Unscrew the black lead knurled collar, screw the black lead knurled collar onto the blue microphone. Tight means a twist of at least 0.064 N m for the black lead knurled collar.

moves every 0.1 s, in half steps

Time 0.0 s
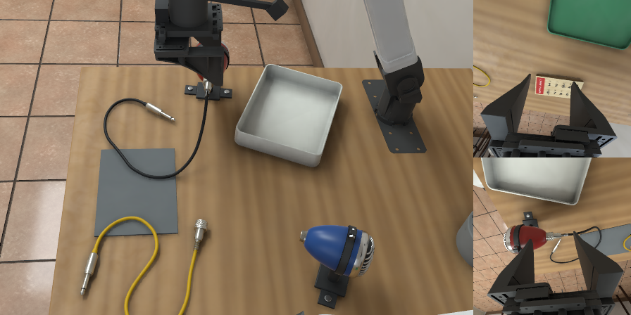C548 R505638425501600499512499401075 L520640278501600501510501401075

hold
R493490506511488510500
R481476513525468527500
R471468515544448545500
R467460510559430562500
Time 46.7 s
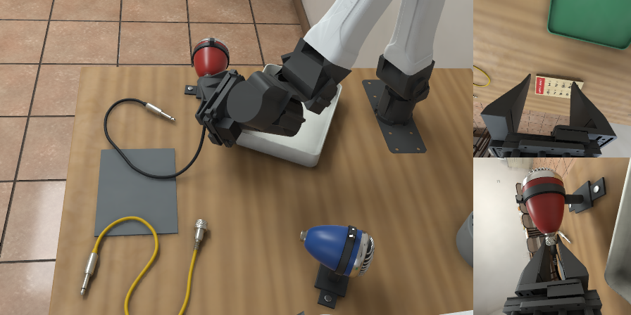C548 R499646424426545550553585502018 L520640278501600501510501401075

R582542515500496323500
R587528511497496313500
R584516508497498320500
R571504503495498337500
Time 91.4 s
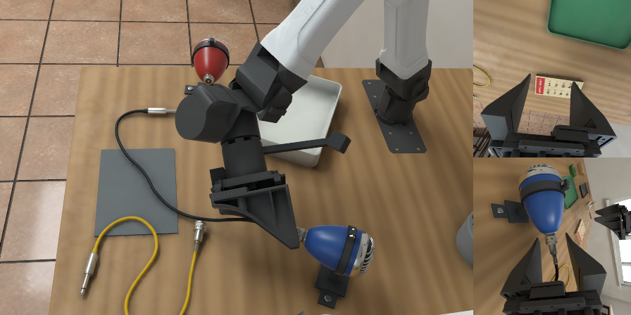C548 R534647346519543412493411455048 L520640278501600501510501401075

R512454505421490532500
R510472506445492520500
R510498506470496505466
R507518502501500494500
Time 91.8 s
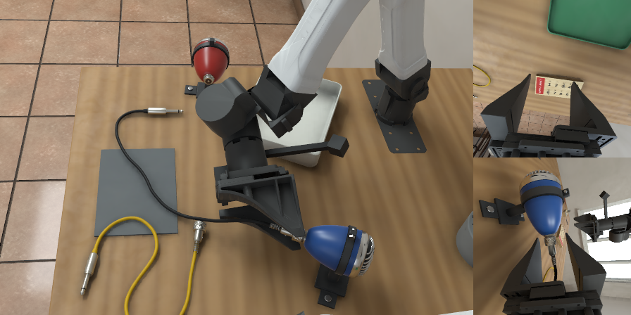C548 R536645347519518403503402482037 L520640278501600501510501401075

R507526502527502485500
R513530511554502476500
R522542523584502467500
R528548536609504459500
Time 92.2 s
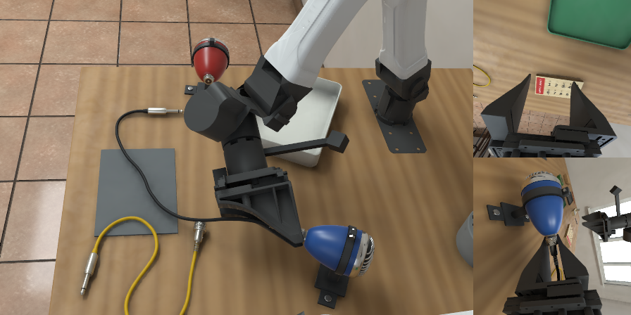C548 R536645347522531408495406467018 L520640278501600501510501401075

R533552550629502454494
R538544563646502449500
R542532572656500447500
R541518572655500445500
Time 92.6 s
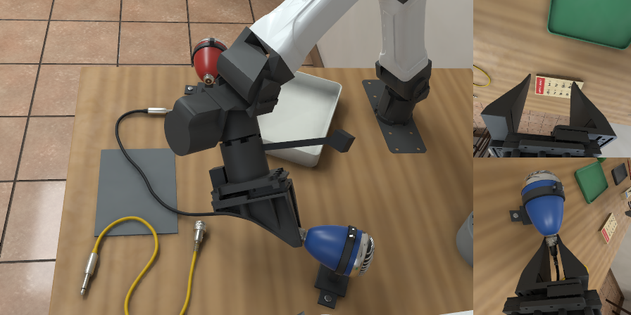C548 R536648347529571436481439423018 L520640278501600501510501401075

R534508564646502449500
R518504541610502462500
R504504516572504476500
R499502506540502488500
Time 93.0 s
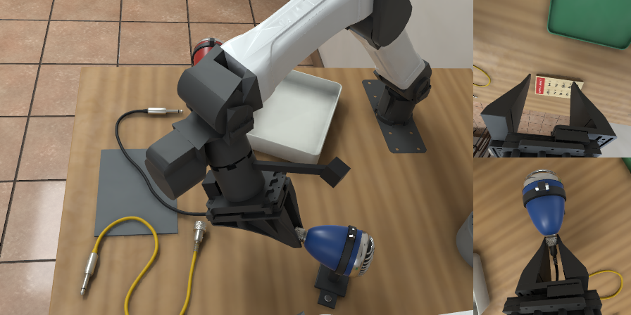C548 R536649349541587474475483405018 L520640278501600501510501401075

hold
hold
hold
R475492473459498518530
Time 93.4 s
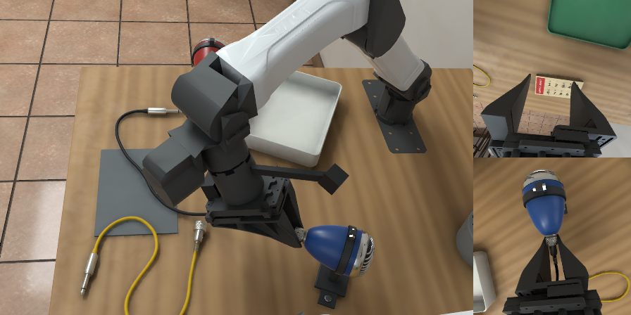C548 R536649349542588478474488404018 L520640278501600501510501401075

R455482451413496538500
R453466444369490555500
R452438448344488567500
R455416451336488571500
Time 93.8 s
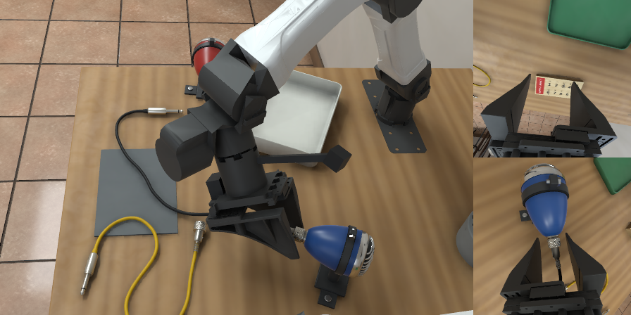C548 R535650347530576442477447418048 L520640278501600501510501401075

R468410461344486569500
R483416473361484563500
R497426486380484554500
R503438497401486543500
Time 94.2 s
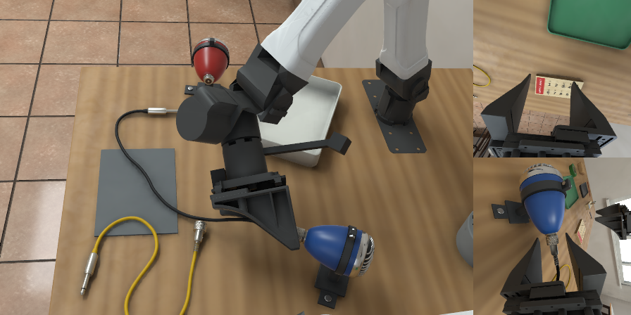C548 R534647346519539410494409460048 L520640278501600501510501401075

R509452504419488532500
R508472508445492520500
R510500508472496505466
R510518506502500493500
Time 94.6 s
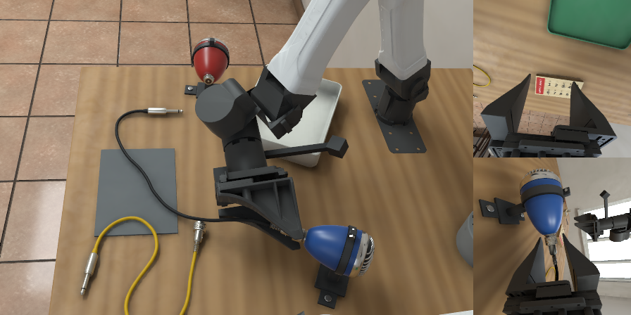C548 R535646347518518403502402482027 L520640278501600501510501401075

R507524502528502487500
R515534511556502478500
R523544525584502467500
R528550538609502459494
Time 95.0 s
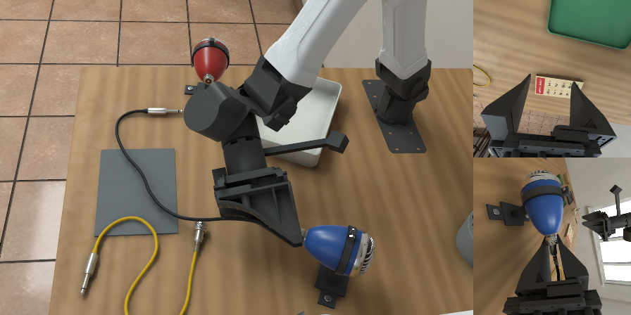C548 R536645347522531408495406467018 L520640278501600501510501401075

R535554551629502454500
R540544562646502449500
R544534571655500445500
R541520572655500443500
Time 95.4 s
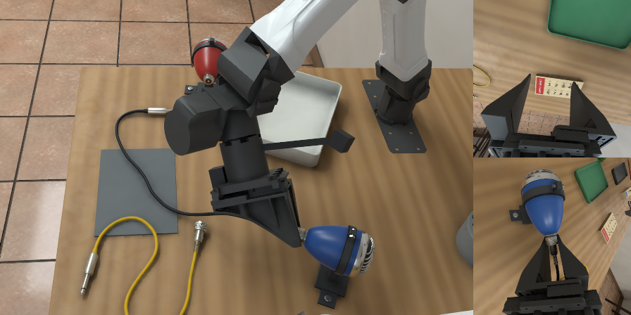C548 R536648347529571436481439424018 L520640278501600501510501401075

R534508564646502448500
R518506541610502462500
R499504511564502482530
R475494481496500507500
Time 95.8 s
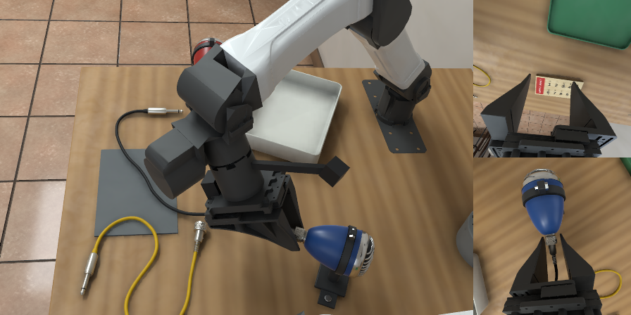C548 R536649348540587471475480405029 L520640278501600501510501401075

R456482455432496531500
R455470451386492547500
R460444454354488561500
R462420462344488567500
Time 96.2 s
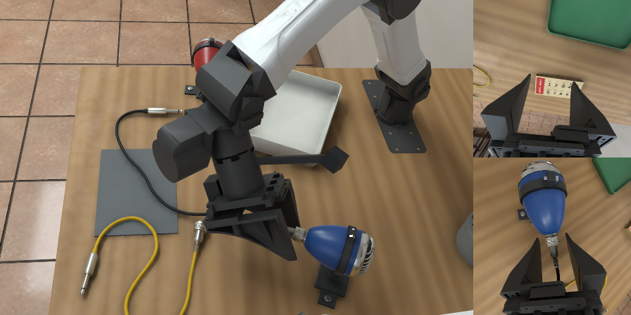C548 R534651347530576442478447418048 L520640278501600501510501401075

R471408468346486569500
R486412477361484563500
R497424488380484554500
R506440499401486543500
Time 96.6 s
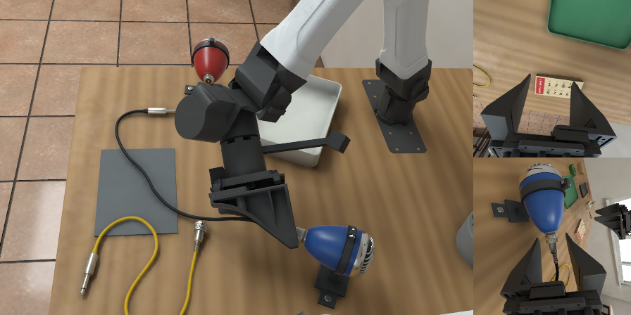C548 R534647346519539410494409460048 L520640278501600501510501401075

R511452503421488532500
R509472504445492520500
R507498504470496505466
R507518502501500494500
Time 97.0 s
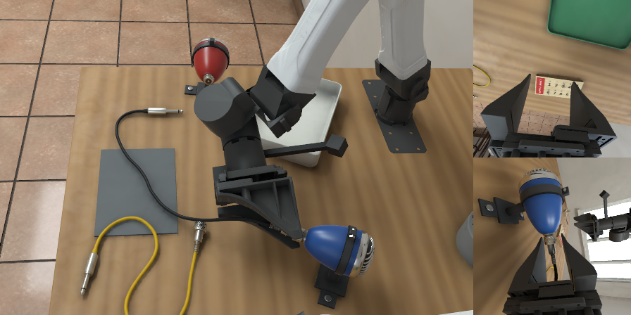C548 R535645347518518403503402482033 L520640278501600501510501401075

R507526502528502487500
R515530513556502478500
R525542527584502467500
R530548540609502459494
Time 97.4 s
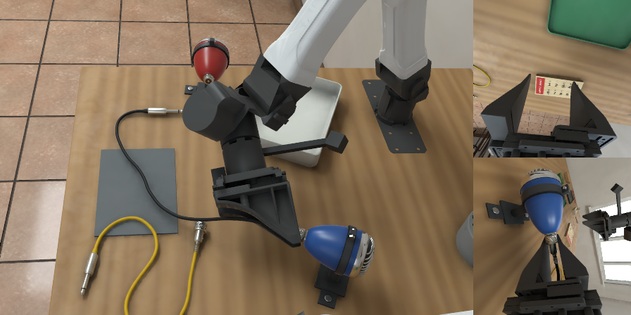C548 R535646347521532408495406466018 L520640278501600501510501401075

R536550553628502452500
R543542566644500448500
R545530575653500444500
R545518575652500442500
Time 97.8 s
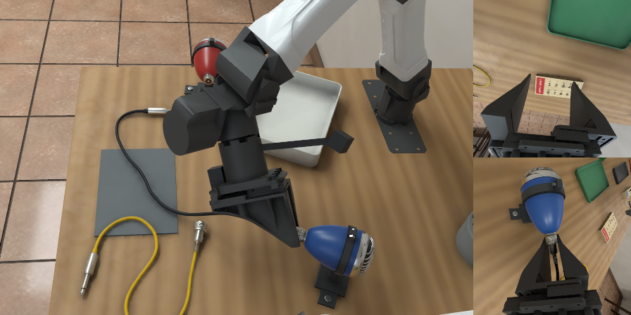C548 R535648347529571436481439423018 L520640278501600501510501401075

R539506567643502446500
R525504541612504460500
R508504515572504476500
R501502506
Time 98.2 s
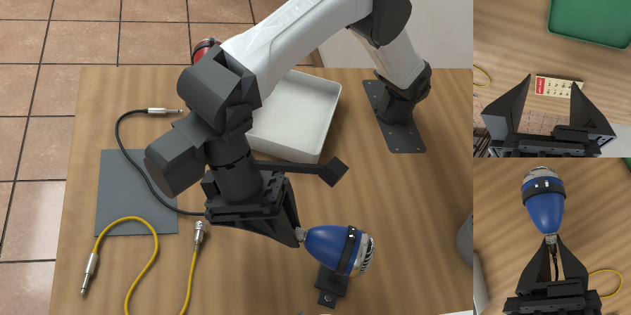C548 R535649349540588473475483405018 L520640278501600501510501401075

hold
hold
hold
hold
R479490472459498516530
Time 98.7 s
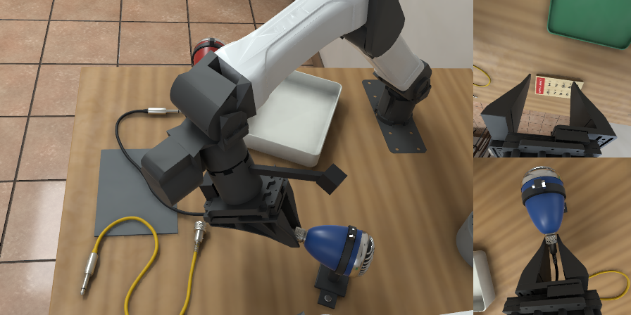C548 R536649349542588478474488404018 L520640278501600501510501401075

R461478450412496536500
R459462442369490553500
R457436445344486567500
R457414451337486573500
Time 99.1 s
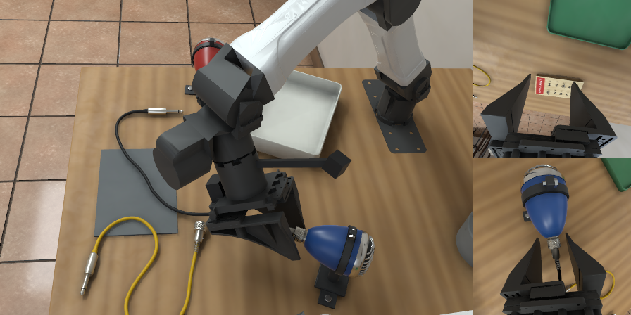C548 R535651348533579449476455414048 L520640278501600501510501401075

R466408463344486569500
R482414478361484561500
R495426489379484553500
R504442499401486543500
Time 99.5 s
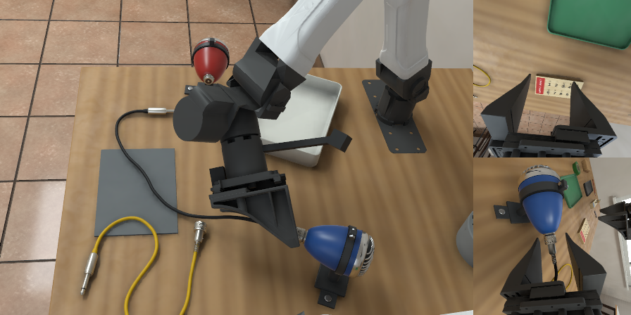C548 R534647346520543412492411455048 L520640278501600501510501401075

R507456504422490534500
R508474506445492520500
R505500505471496507466
R507520502501500494500
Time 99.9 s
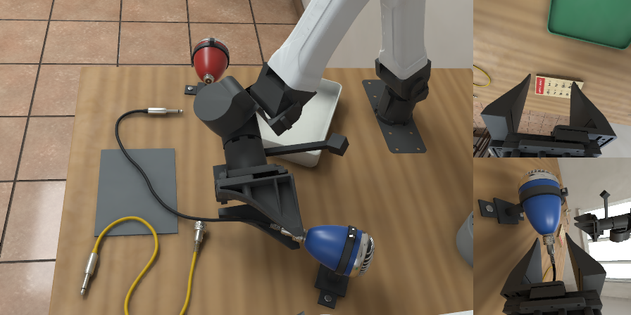C548 R535645347519518403503402482042 L520640278501600501510501401075

R508526500528502487500
R515530509556502478500
R522542523584502467500
R529550536609504459500
